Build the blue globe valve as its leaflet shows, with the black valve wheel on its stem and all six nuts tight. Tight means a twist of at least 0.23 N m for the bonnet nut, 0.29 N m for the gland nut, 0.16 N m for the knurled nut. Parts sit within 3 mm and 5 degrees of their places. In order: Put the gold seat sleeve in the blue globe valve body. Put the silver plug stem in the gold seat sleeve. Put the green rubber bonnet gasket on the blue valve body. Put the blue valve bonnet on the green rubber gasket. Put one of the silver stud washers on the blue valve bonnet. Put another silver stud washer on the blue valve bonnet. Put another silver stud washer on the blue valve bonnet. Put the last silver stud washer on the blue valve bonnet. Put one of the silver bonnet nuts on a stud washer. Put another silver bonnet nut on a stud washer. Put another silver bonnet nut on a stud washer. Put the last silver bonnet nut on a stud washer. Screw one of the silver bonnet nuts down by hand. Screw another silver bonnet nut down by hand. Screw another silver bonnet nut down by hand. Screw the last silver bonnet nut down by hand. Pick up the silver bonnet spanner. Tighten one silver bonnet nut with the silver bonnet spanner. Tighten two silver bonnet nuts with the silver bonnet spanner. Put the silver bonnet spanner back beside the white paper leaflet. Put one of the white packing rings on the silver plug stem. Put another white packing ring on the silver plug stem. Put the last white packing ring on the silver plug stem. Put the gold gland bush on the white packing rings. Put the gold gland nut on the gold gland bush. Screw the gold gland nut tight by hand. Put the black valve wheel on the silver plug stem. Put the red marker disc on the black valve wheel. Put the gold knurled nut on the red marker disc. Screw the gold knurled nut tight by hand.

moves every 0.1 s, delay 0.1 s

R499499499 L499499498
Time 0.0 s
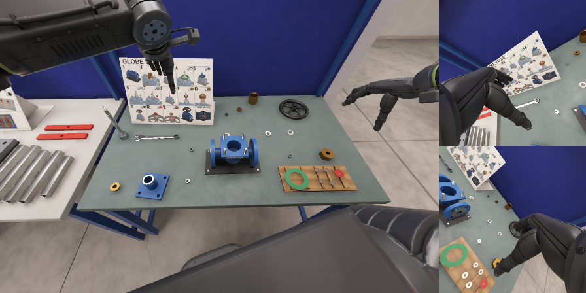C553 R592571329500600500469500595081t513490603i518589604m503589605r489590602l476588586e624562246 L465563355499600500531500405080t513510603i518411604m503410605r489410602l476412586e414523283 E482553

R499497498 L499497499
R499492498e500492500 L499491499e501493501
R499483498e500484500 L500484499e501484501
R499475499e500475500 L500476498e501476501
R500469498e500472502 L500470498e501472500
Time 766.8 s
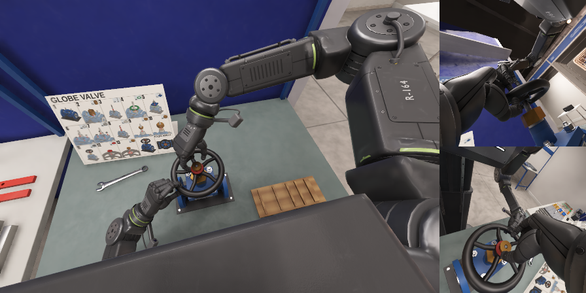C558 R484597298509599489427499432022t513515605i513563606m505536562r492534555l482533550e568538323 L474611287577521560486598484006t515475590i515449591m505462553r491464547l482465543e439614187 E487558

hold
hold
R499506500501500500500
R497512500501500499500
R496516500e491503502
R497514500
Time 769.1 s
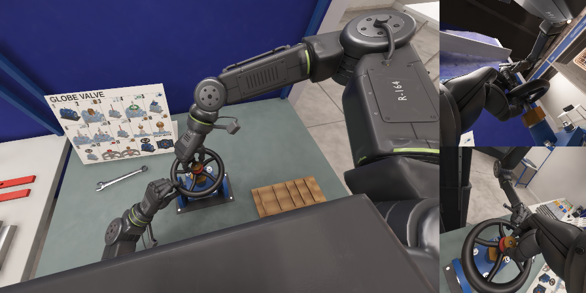C558 R484602298510599489422501437010t511523604i513555605m505536556r492534550l482533545e566539323 L474611287577521560486598484006t515475590i515449591m505462553r491464547l482465543e439614186 E487558

R501499499500521501500
R501499499500519500500t511538479m500501498r500501498l500501499e508484496
R500499499500515500500
R500499499500511500500
Rt516538480r500501499l500501499
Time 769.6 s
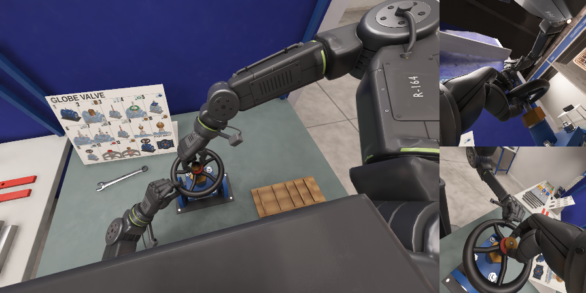C558 R484603298506599487408501461009t505524603i514554605m505537553r492534548l482534544e570534322 L474611287577521560486598484006t515475590i515449591m505462553r491464547l482465543e439615187 E487558

hold
hold
R500499500500501500500t518538480i507465480r499501499
hold
Rt518537480i506466481m500501500
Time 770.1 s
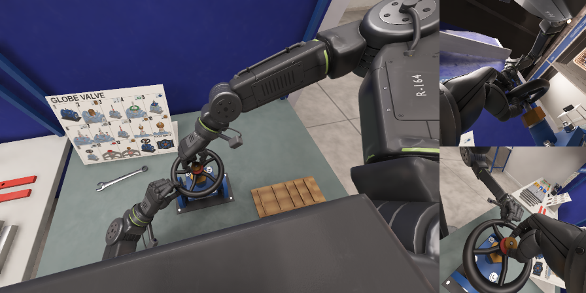C558 R484603298506599487407501464009t505524603i514554605m505537553r491536547l482535543e570533321 L474611287577521560486598484006t515475590i515449591m505462553r491464547l482465543e439615187 E487558

hold
R500499499501501501500
R500499499501505500500t518537480
R500499499500509500500t519538479
R500499499500509500500
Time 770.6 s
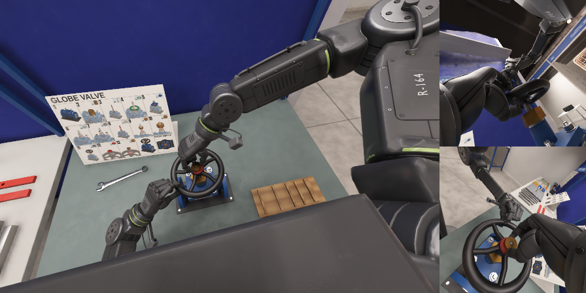C558 R484603298505599487406501467010t506524603i514554605m505538553r491536547l482535543e570532321 L474611287577521560486598484006t515475590i515449591m505462553r491464547l482465543e439614186 E487558

hold
hold
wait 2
Rt512521493i502480492
Rt500501500i500499500
Rt500499500i499501500
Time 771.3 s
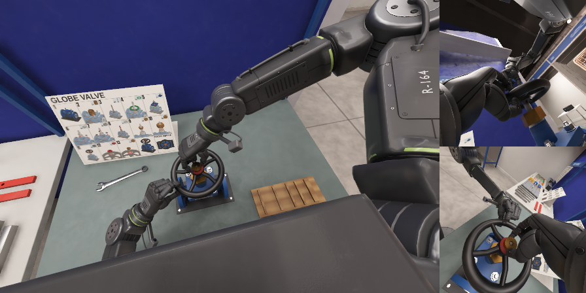C558 R484603297504599487404501472010t506523603i516554605m505538553r491536547l482535543e571530320 L474611287577521560486598484006t514475590i515449591m505462553r491464547l482465543e439614186 E487558

Rt501499500i499502500
Rt502499500i499502500
Rt502498500i500503500
Rt505493500i499507500m500499503r500499503l500499503
Rt507493501i498506500m500498506
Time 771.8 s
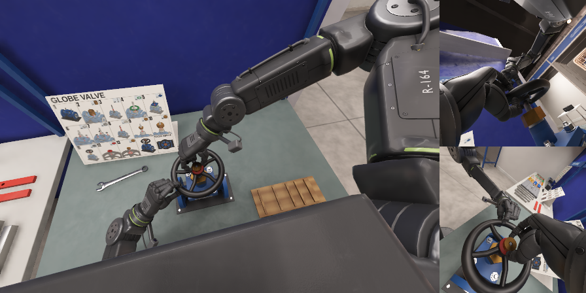C558 R484603298504599487404501473016t505520603i515557605m505538553r491536547l482535543e570529320 L474611287577521560486598484006t515475590i515449591m505462553r491464547l482465543e439615187 E487558

Rt506496501i498503500m500498506r500499506l501499505
Rt503500501m500500505r500499503
Rt501502500m500500504l500500502
Rt501502500r500500502l500500501
Rl500500501
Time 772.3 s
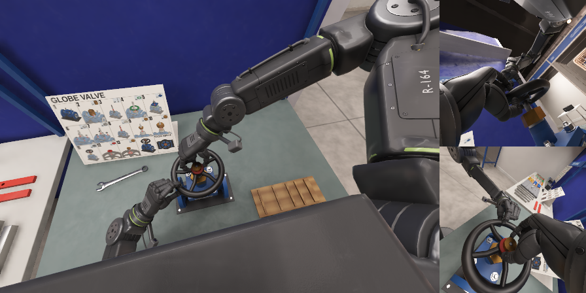C558 R483603298504599487404501473022t512515605i513563605m505536561r491534552l482534548e570529320 L474611287577521560486598484006t515475590i515449591m505462553r491464547l482465543e439615187 E487558

hold
Rr500500502l500500501
hold
R501495499 L503500498500496500500e503499495
R501487499e503492497 L506500495500490500500e509494486
R501481499e504490496 L509500493500485500500e516488478
R501479499e505490496 L511500492500482500500e522485476
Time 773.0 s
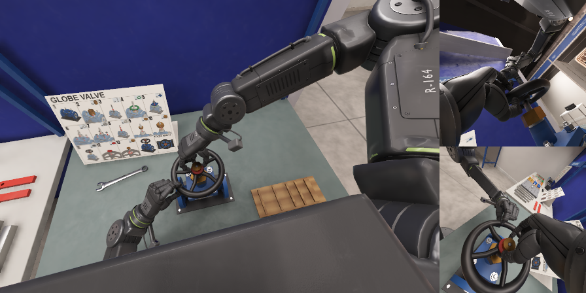C558 R484601298504599487404501473021t512516604i513563605m505536562r491534555l481534549e571528320 L474611286575521563487598484006t515475590i515449591m505462553r491464547l482465543e440613184 E487558

R502484499 L512501493500481500500e525484477
L512501494500480501500e528483478
R501497500 L510500496500484501500e524486484
L506500497500490501500e516491491
L501500500500500500500e497501500
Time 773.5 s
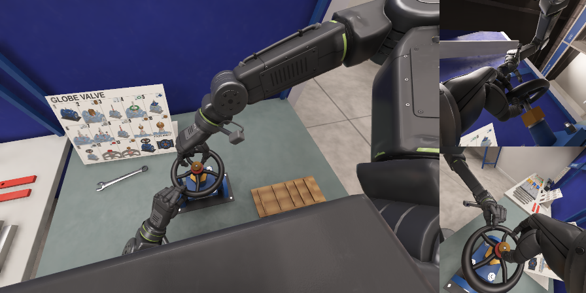C558 R484595298504599487404501473021t512516604i513563605m505536562r491534555l482534549e572525319 L478611284555521581491598481006t515475590i515449591m505462553r491464547l482465543e450607175 E487558

L496501503500509499500e474509510
L493500504500513499500e467512514
Le476508511
L497500502t500495498i501506497
R501499499 Lt499500500i500501500
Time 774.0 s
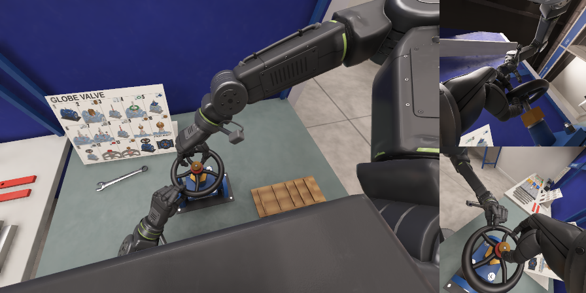C558 R484595298504599487404501473021t512516604i513563605m505536562r491534555l482534549e572525319 L477611285561521576490598481006t515475590i515449591m505462553r491464547l482465543e443609177 E487558

Lt500501500i500499500
Lt500502500i500499500
Lt500503500i500498499
Lt500503501i500498500
Lt499507501i499491500m500501503r500500501l500500502
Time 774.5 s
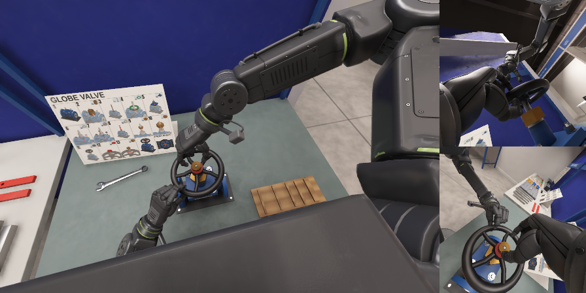C558 R484595298504599487404500473021t512516604i513563605m505536562r491534555l482534549e572525319 L476611285562521576490598481010t515477590i515447591m505462553r491464547l482465543e442609178 E487558

Lt499505500m500500505r500503503l500501503
Lm500500505r500502505l501502503
Li500499500m500500505r500501503l501501504
Lm500501504r500500502l500500503
Lm500500502r500500502l500500503
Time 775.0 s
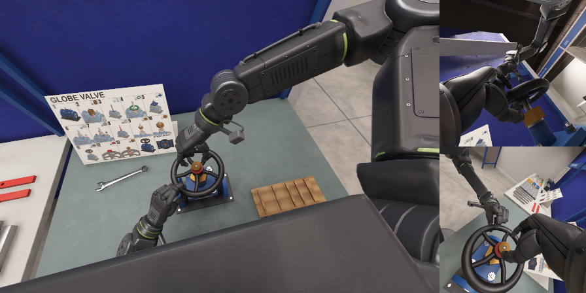C558 R484595298504599487404501473021t512516604i513563605m505536562r491534555l482534549e572525319 L477611285562521576490598481020t514483591i514438591m505463558r491466552l482467547e442609178 E487558

Lm500500503
Lm500500503r500500502
Lm499500504r500500502
hold
R508499501 L497498495m499499504
R521497504 L489495486m500499504
R537494508 L476493478m500499502
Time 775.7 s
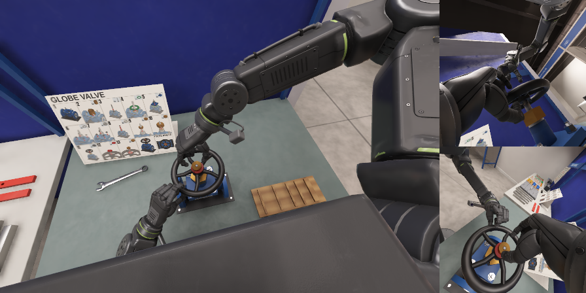C558 R484595298504599487404501473021t512516604i513563605m505536562r491534555l482534549e573526319 L476611285562521576490598481019t514483591i514439591m505464563r491466555l482467550e442608177 E487558

R551491510e556510477 L462491475m501500499e483480481
R556490510l501499500e560512470 L451490478501500500500m500500498e485483485
R555491510e556513467 L445489482e496491492
R547493509e546514469 L444489486501500500500m500500499e507499498
R539494508e535512473 L448491488e509503501
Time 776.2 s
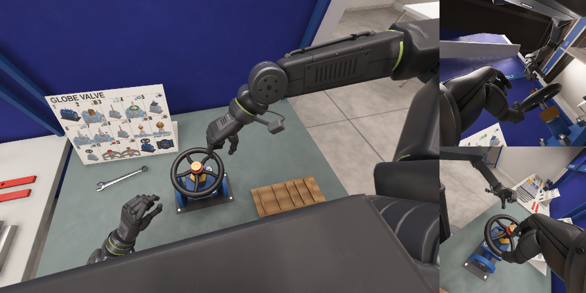C558 R504592302503599487404500473021t513516604i513563605m505536562r491534555l482533550e595531308 L459608276562521576489598482020t514483591i514439591m505463563r491466555l482467550e437601170 E487558

R527495506e523508481 L456492489e502503502
R514497503 L464494491e495501501
L474496494e493499501
L485498497e495499501
R500500499
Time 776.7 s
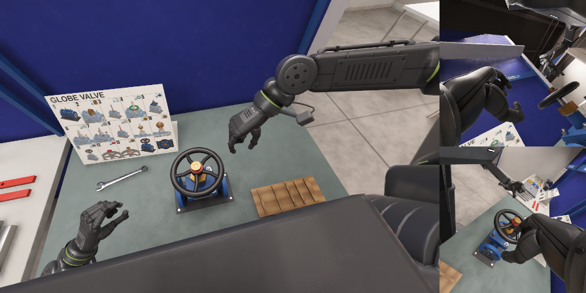C558 R515590305504599487404500473021t513516604i513563605m505536562r491534555l482533550e605534300 L441604272562521575489598482020t514483591i514439591m505463563r491466555l482467550e437602171 E487558

hold
hold
hold
hold
hold
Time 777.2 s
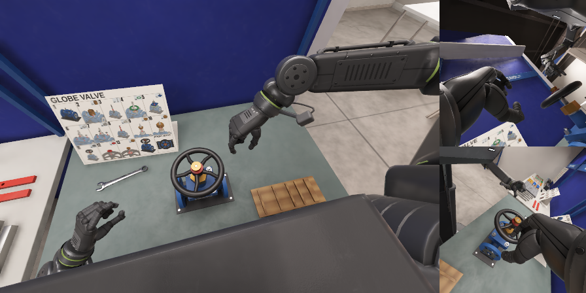C558 R515591305504599487404500473021t513516604i513563605m505536562r491534555l482533550e605534300 L439604271562521576489598482020t514483591i514439591m505463563r491466555l482467550e436602171 E487558

hold
hold
hold
hold
hold
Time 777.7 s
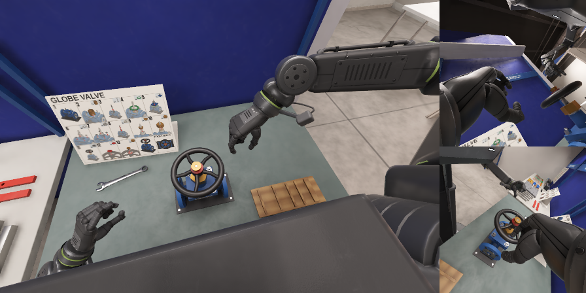C558 R515591305504599487404501473021t513516604i513563605m505536562r491534555l482533550e605534300 L439604271562521576489598482020t514483591i514439591m505463563r491466555l482467550e436602171 E487558

hold
hold
hold
hold
hold
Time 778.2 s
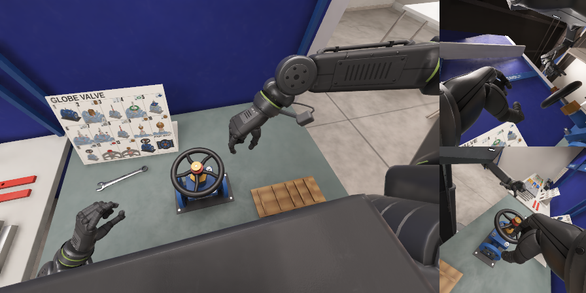C558 R515591305504599487404501473021t513516604i513563605m505536562r491534555l482533550e605534300 L439604271562521576489598482020t514483591i514439591m505463563r491466555l482467550e436602171 E487558

done
